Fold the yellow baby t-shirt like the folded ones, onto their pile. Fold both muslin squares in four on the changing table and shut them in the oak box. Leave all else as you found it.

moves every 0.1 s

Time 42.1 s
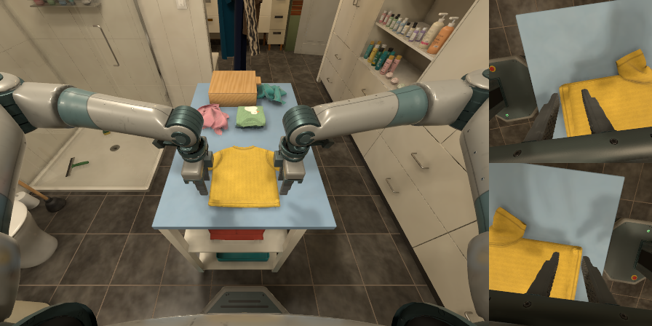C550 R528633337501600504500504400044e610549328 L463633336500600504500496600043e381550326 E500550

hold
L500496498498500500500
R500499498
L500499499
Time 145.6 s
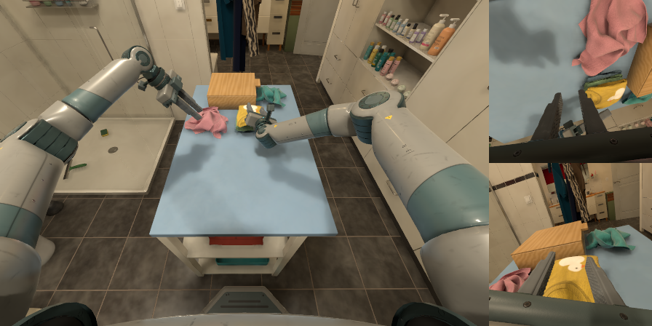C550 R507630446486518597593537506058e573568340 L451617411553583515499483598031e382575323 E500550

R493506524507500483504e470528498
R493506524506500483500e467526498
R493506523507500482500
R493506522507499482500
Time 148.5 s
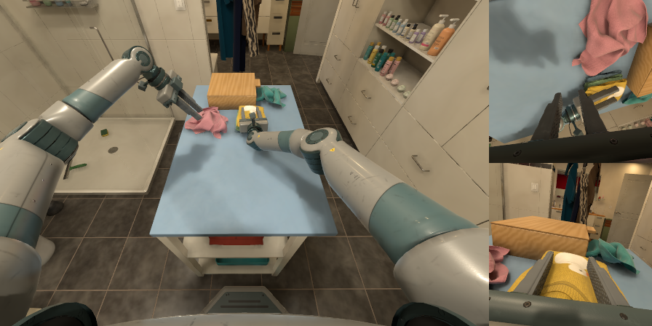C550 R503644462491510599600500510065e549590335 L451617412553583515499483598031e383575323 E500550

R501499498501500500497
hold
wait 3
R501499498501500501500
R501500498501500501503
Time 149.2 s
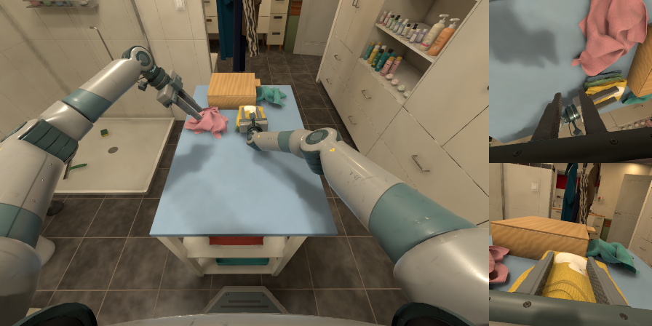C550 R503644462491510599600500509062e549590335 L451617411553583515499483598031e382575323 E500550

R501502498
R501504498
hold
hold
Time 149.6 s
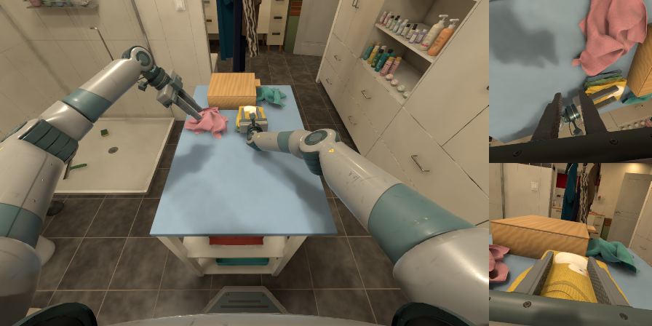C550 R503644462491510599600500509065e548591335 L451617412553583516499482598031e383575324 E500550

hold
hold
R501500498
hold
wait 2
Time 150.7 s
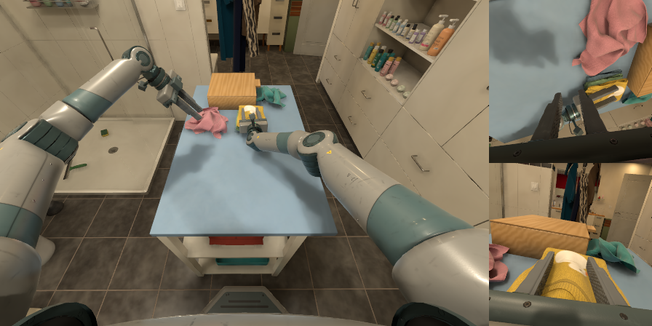C550 R503645462491510599600499509062e547592335 L451617412553583516499482598031e383575324 E500550

hold
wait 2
R501503497502500501503
hold
hold
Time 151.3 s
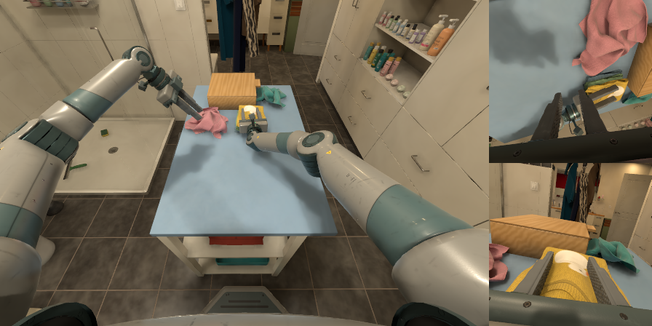C550 R503645462491510599600499509065e547592334 L451617412553583515499483598031e383576324 E500550

hold
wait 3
R501503497501499501497
hold
hold
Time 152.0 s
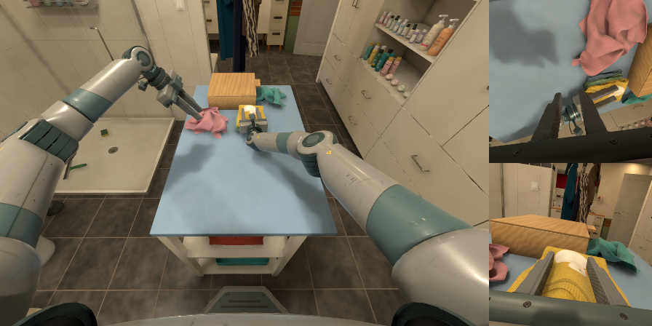C550 R503645462491510599600499509062e547592334 L451617412553583515499483598031e383575324 E500550

R501494496
R501485496501500501500
R501476496
R501471496501500501503
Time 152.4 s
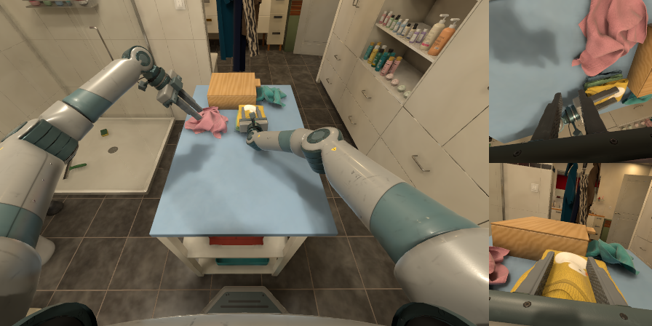C550 R503642461491509599600500509062e551589335 L451617411553583515499483598031e383575323 E500550

R502470494
R505473491500500501497
R509478485496501506500e526475507
R513481478493502511500
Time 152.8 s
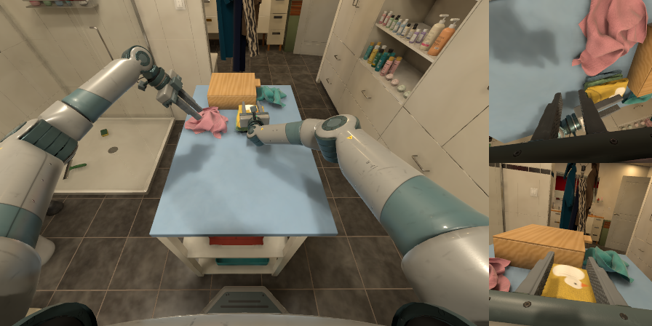C550 R504633459491510599600501509062e559581338 L451617411553583515499483598031e382575323 E500550

R516484471490503515500
R518486466489503517496
R520486464489503517500
R520487463488503517500
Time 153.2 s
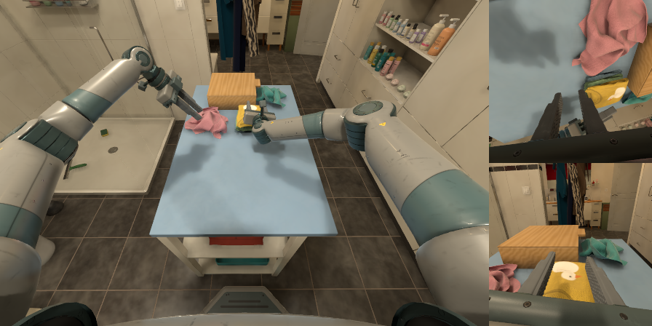C550 R508629450492519598598518505058e574572339 L451617411553583515499483598031e382575323 E500550

R520488463488503517500e542482494
R519488463488503517496e541483492
R519488463489504517500e538484491
R519487463489504517500
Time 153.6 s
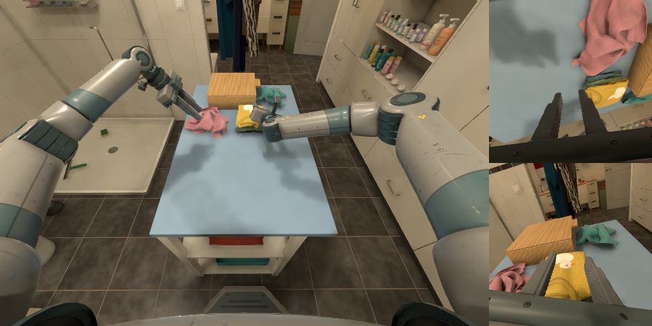C550 R515625438491531595593537497054e590565336 L451617411553583515499483598031e382576323 E500550

R519487464488504517500
R519488463488503518496
R519488463488503518500
R517488465489503517500
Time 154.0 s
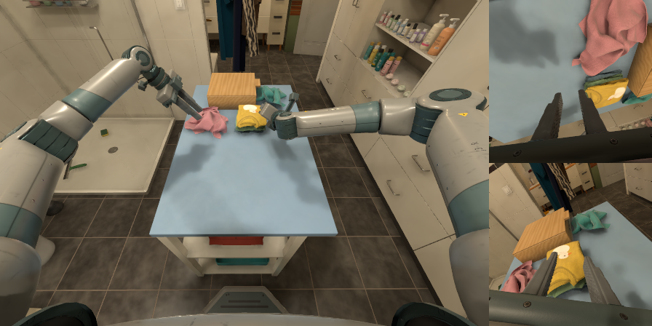C550 R522620424487542590582556486050e603561331 L451617411553583515499483598031e382575323 E500550

R512491475492502511500
R506495487496501506500
hold
hold
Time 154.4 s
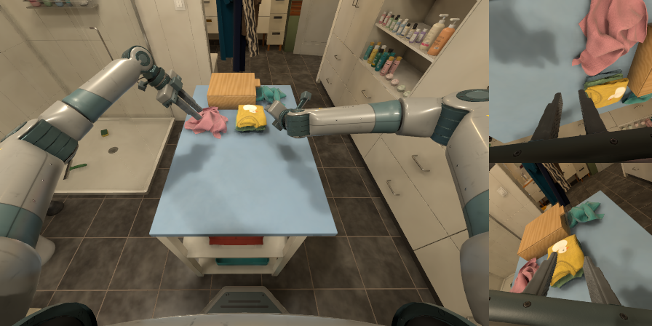C550 R525618418484547587576562481050e610559328 L451617412553583515499483598031e382575323 E500550

R500499499
R501499497499501501500 L501499499
R504499489495501504500 L503503500498494501500
R508499481491502508500 L504507503496487502500
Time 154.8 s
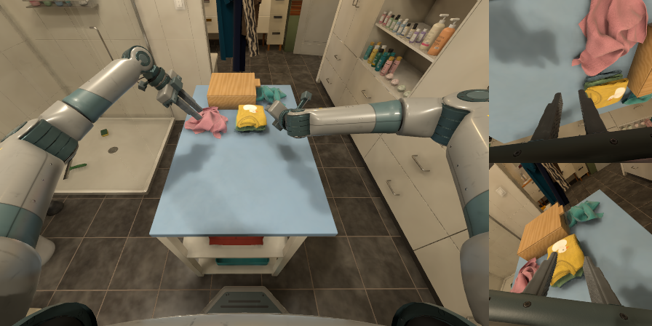C550 R525618418484547587575563480050e610559327 L451617411553583515499483598031e382575323 E500550

R511499475487502512500e518490489 L506511504494482502500
R512500472486503513500e521489487 L506512505494480502500
R511500471485503513500e522487486 L506512505494480502500
R511500471485503513500 L505513504494480502500
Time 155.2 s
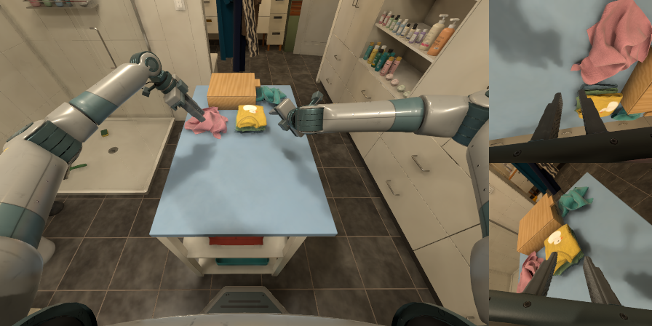C550 R528619409479558579564569467050e618556323 L453622414547586520476490597031e384577324 E500550

R511499471485503513500 L505512505494479502500
R510499471485503514500 L506512505494479502500
R510499471485503514500 L506513504494479502500
R510499471485503513500 L506512504494480502500
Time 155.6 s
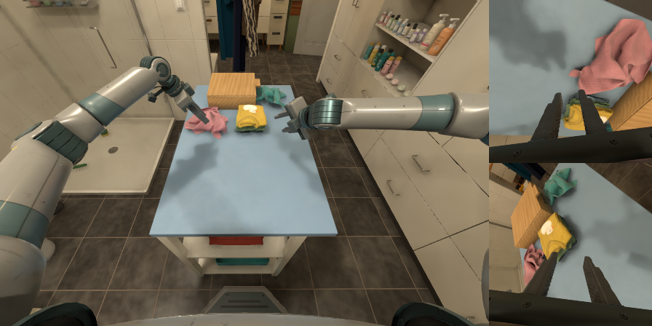C550 R532619401473566570553571454050e626553317 L454626415540588524456495590031e386577325 E500550

R511499471485503513500 L505512504494480502500
R510499471485502513500 L505512504494480503500
R510499471485502513500 L505513503494480503500
R510498471485503513500 L505512503494480502500
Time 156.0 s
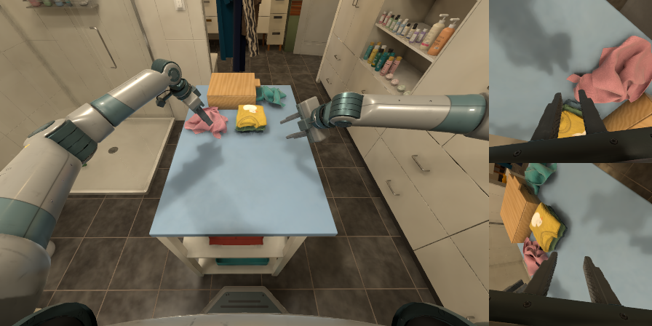C550 R535619391464573558541569440050e633550310 L456630417532591526436500577031e391578327 E500550

R510498471486503513500 L505512503494480502500e519499509
R509497471486503514500 L505512504494480502500
R509497470485502514500 L505512504494480502500
R509497470485503514500e515496480 L505512503494479502500
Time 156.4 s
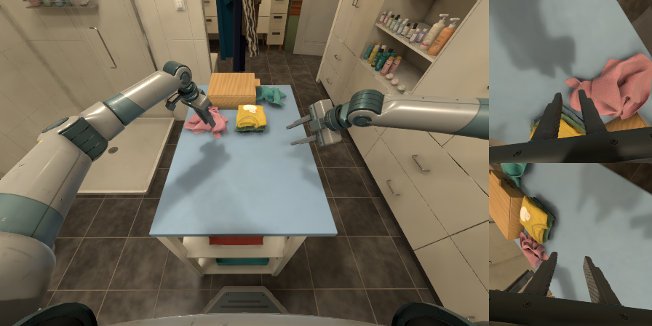C550 R539618381453575546526562426050e640550302 L458635419522594525418504557031e396578330 E500550

R509497471485503513500 L505512503494479502500
R508497471485503513500 L505513503494479502500
R507497474485503513500 L504515504495480503500
R506498476484503512500 L504518506497480503500
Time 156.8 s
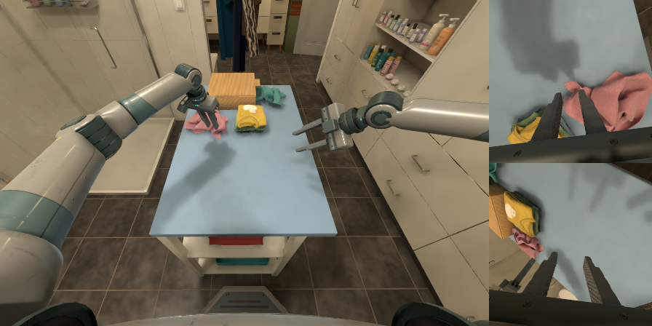C550 R542617371443574535514551415050e646549295 L460640421514596523407505535031e404579333 E500550

R505499478484503512500 L504520507498480503500
R503499479484503512500 L504521508499479503500
R504499479484503512500 L504521507499479503500
R503498480485503511500 L504520507499480503500
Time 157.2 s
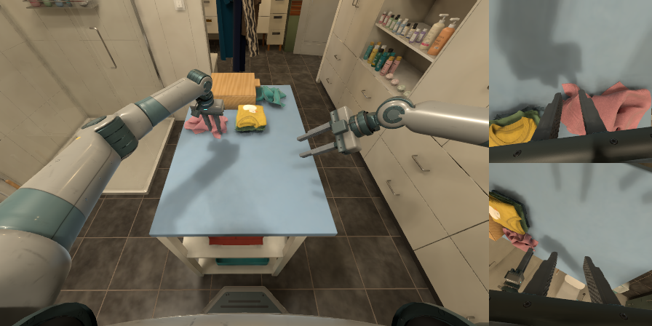C550 R544617364434571523505535407050e649552290 L461647424505597523401502512031e413581335 E500550

R502499486489502508500 L502519504500486502500
R500499492 L501518502
L499517499500498501500
L498516499
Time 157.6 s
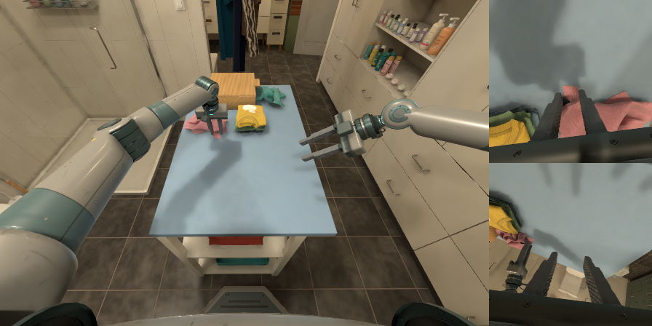C550 R545617361429568518501526403050e650554288 L462654425500597523400500499031e419583335 E500550

L499512498500500500500
L500509498
L500507499
L499506499
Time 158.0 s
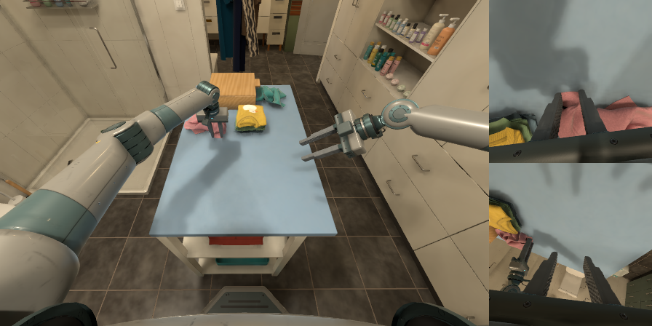C550 R545617361429568518501526403050e650554288 L462658425500597522400500499031e420585335 E500550

L499505499
hold
L499500498500500500497
L499500498500500500496
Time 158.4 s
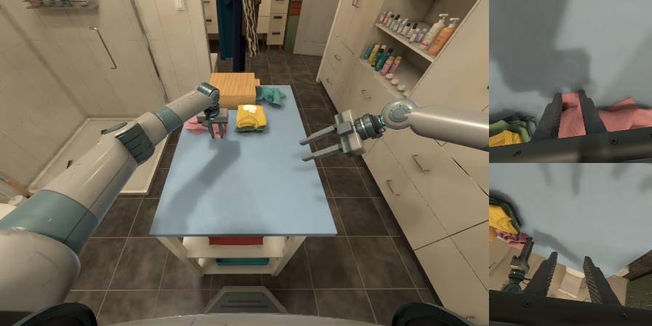C550 R545617361429568518501526403050e650554288 L462659425500597523400500499030e421585335 E500550

hold
L499500499500500500503
hold
hold
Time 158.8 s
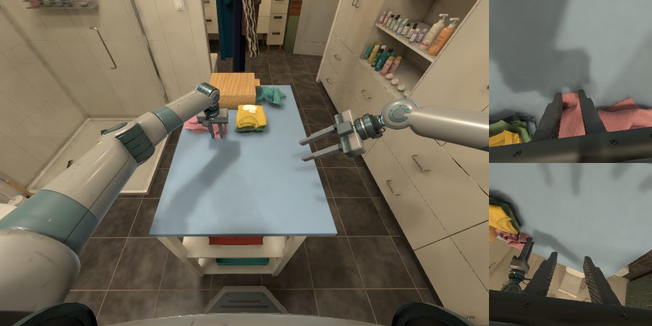C550 R545617361429568518501526403050e650554288 L462659425500597522400500499030e421585335 E500550

hold
hold
R498499499
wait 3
L498500498
L498501498500500500495
hold
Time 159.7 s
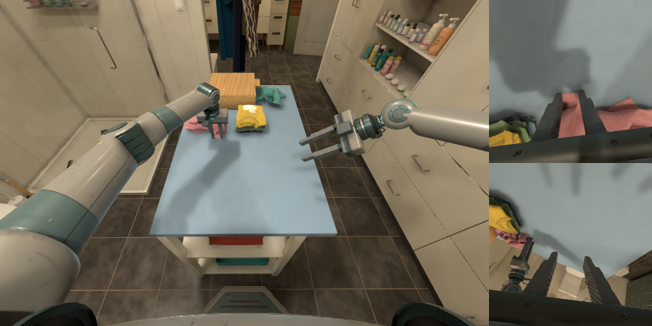C550 R545617361429568518501526403050e650554288 L462659425500597522400500499028e421585335 E500550

hold
L498501499
L498501499500500500496
hold
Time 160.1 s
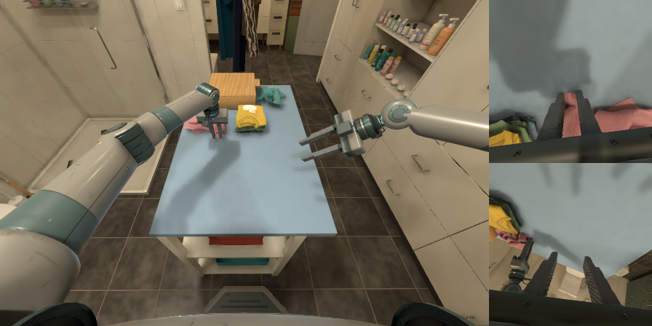C550 R545617361429568518501526403050e650554288 L462659425500597522400500499021e421585335 E500550

hold
L498501499500500500496
hold
hold
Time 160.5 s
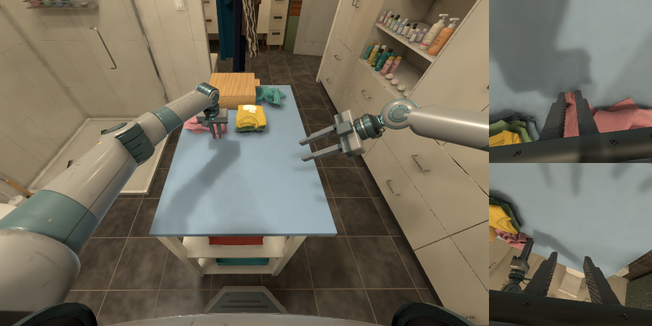C550 R545617361429568518501526403050e650554288 L462659425500597522400501499017e421586335 E500550

hold
L498501499500500501496
hold
hold
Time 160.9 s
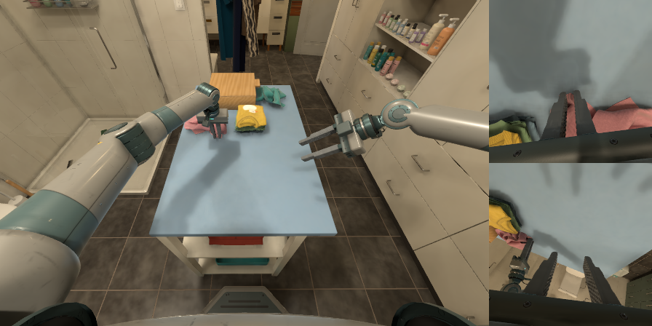C550 R545617361429568518501526403050e650554288 L462659425500597522400500499013e421585335 E500550

L499501498500500500500
L499501498500500500493
L498501499500500500493
L498501499500500500495
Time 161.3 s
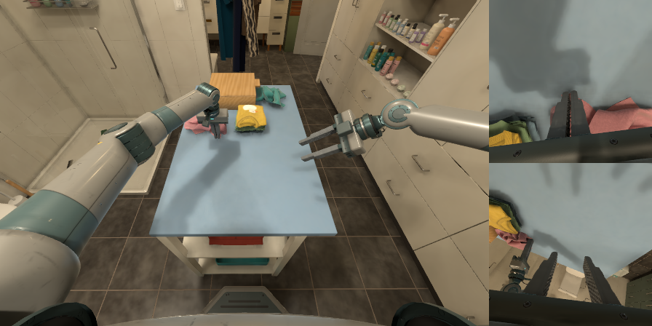C550 R545617361429568518501526403050e650554288 L462659425500597523400500499002e421585335 E500550

hold
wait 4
L496490497e497493502
L494478496
L492467495
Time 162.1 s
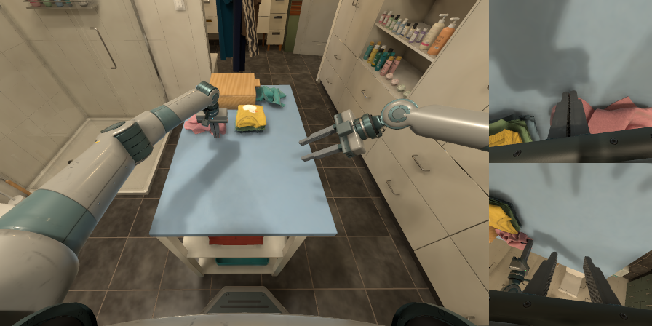C550 R545617361429568518501526403050e650554288 L461657425500597523400500499002e419584335 E500550

L492463494
R499499498 L492462494
L494463493
L494462493501503501500
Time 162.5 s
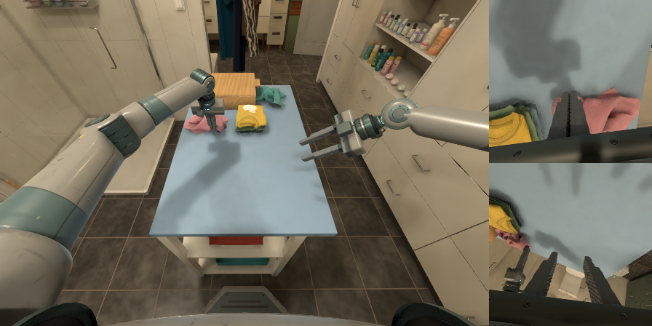C550 R545617361429568518501526403050e650554288 L459646424500597523400500499002e413579335 E500550

L495459492503506502500
L495457492504509503500e482479500
L496456491504509503500
L496455491504510503500
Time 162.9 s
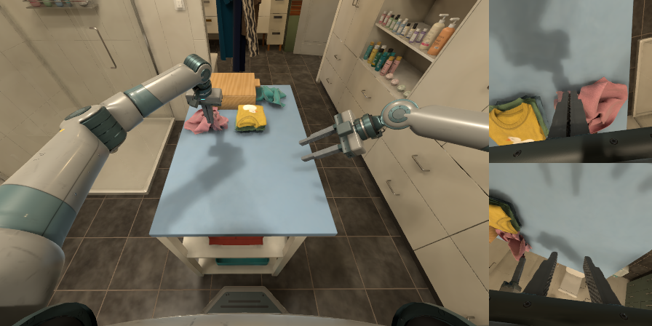C550 R545617361429568518501526403050e650554288 L458633421499596526400497506002e406573335 E500550

R499499499 L497455491504509503500
L496455492504510503500
L497455492504509502500
L497455491504510502500
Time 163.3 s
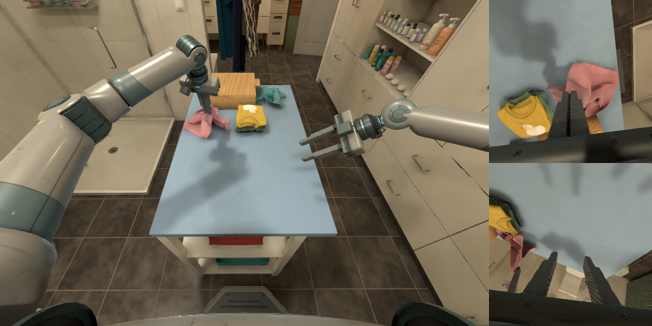C550 R545617361429568518501526403050e650554288 L457616419499595532402493518002e401566334 E500550

L497455491504509503500
L497455490504510503500
L498456489504510504500
L499456486504511505500e490476497
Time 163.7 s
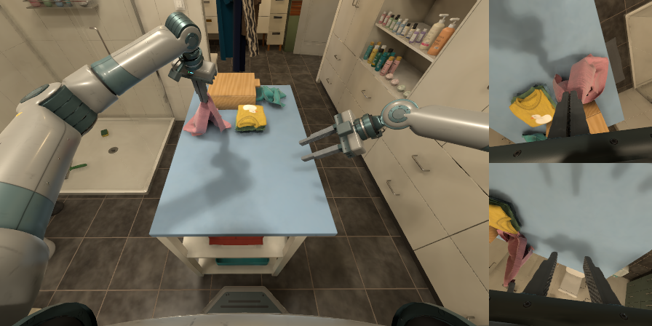C550 R545617361429568518501526403050e650555288 L456601416499593537405488529002e397559334 E500550

L501457483505513506500
L502457480505514507500
L503457479505515508500
L504457478505515508500
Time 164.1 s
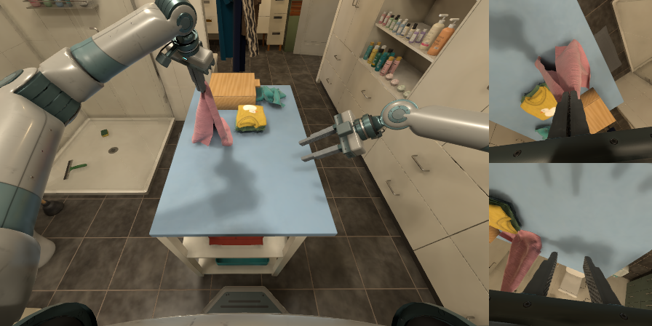C550 R545618361429568518501526403050e650555288 L457589411499591542411480540002e393551332 E500550

L504457478505515508500
L504457478505515508500
L504457478505515508500
L504457478505515508500
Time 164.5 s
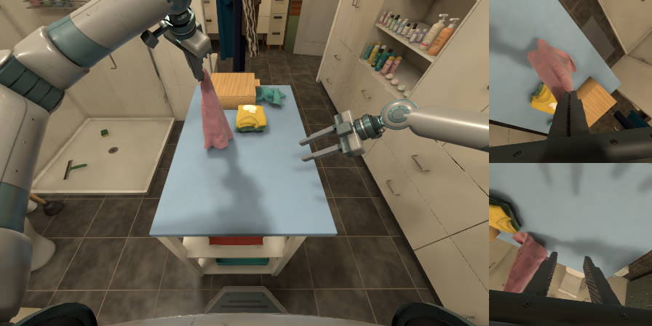C550 R545618361429568518501526403050e650555288 L459574404498588547421469554002e391544331 E500550

L505458478505515508500
L505458477505515508500e498473495
L505457477505515508500e498470494
L505458477505514508500e495463490
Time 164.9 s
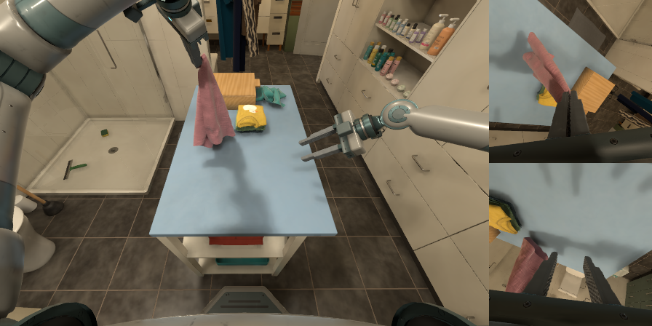C550 R545618361429568518501526403050e650555288 L461558396498584554437457565002e390534329 E500550

L505460477505514508500e496462489
L505463477504514509500
L506466476503515510500
L507470476503515511500e502472492
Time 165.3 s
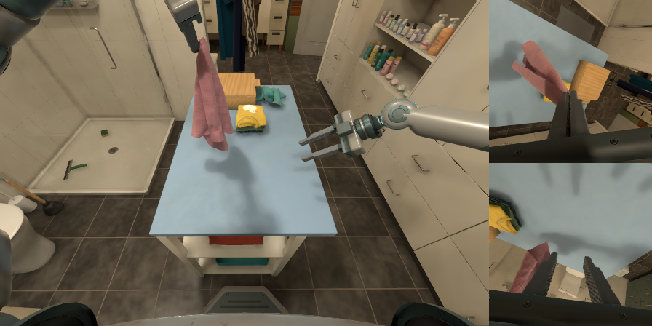C550 R545617361429568518501526403050e650555288 L463545388499581558454448572002e389523326 E500550

L508472476503514511500e502467489
L508473475503514511500e502468488
L508472474502514510500e503473490
L508472475502514510500e503472488
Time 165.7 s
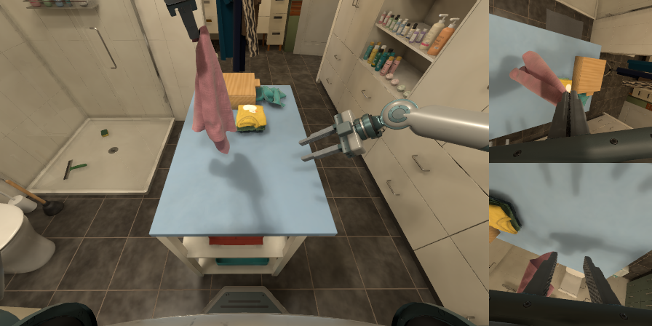C550 R545618361429568518501526403050e650555288 L466537382499579561471441576002e389512322 E500550

L507472475503514510500e502470486
L507473476503514511500e503470485
L507474476503514510500
L505482482501510507500
